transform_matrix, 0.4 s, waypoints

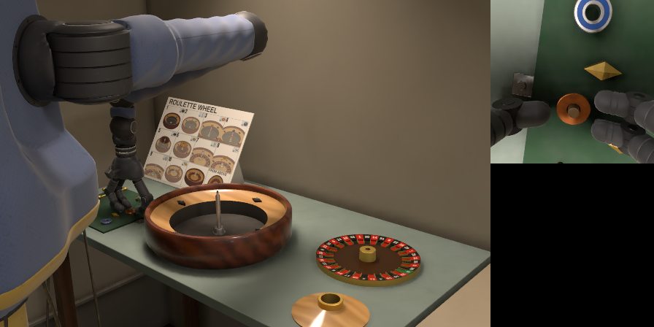R 700 -1 11, 0 0 -100, 39 92 0, 39, tips 0 -32 159, 15 30 160, -15 30 160. Base. Camera -903 -731 716, 93 22 -31, 22 -98 -3
matrix: -0.921 0.391 0.000 0.700 0.391 0.921 -0.002 -0.001 -0.001 -0.002 -1.000 0.011; gripper: 0.039; thumb: 0.000 -0.032 0.159; index: 0.015 0.030 0.160; middle: -0.015 0.030 0.160
base: 0.000 0.000 0.000

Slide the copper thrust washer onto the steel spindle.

matrix: -0.920 0.391 0.002 0.700 0.391 0.920 -0.001 -0.002 -0.002 0.000 -1.000 0.008; gripper: 0.032; thumb: 0.000 -0.027 0.159; index: 0.015 0.026 0.160; middle: -0.015 0.026 0.160
